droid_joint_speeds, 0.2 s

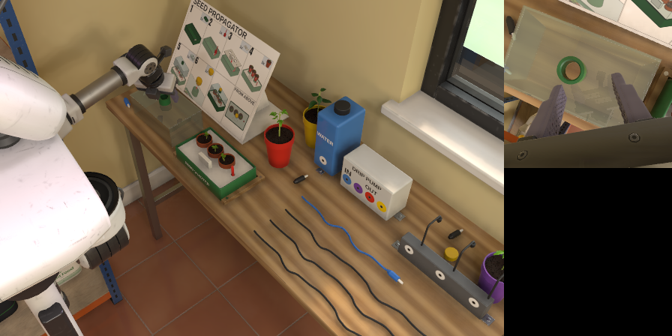R joints -98 82 83 91 112 75 -33, 646 509 130, 33 28 -90, 65 -76 1, 54. Torso joints 617. Base. Camera 135 -712 1217, 37 56 -74, 82 -57 -2

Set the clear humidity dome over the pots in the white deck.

[-0.01, -0.01, -0.02, -0.19, -0.06, -0.09, 0.27, 0.51, 0.000, 0.000, 0.000, 0.00]
